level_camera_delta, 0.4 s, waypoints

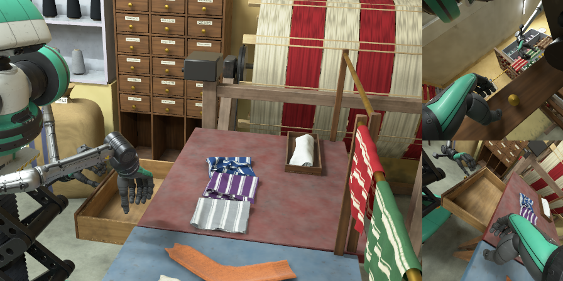R -197 635 1062, -1 100 -8, 19 8 98, 42, tips 15 19 125, 21 75 125, 4 75 125, -12 76 122, -28 78 109. L -375 768 1449, 89 29 -36, -21 95 25, 43, tips 15 -18 124, 21 -75 125, 4 -76 125, -13 -76 121, -28 -78 109. Base. Camera 1513, 1 39 92, 100 -3 0

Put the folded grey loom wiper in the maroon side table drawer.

R500500500500500500501t500500500i500500500m500500500r500500500l500500500 L520432482497517508499t500500500i500500500m500501500r500500500l501500499 B500500500
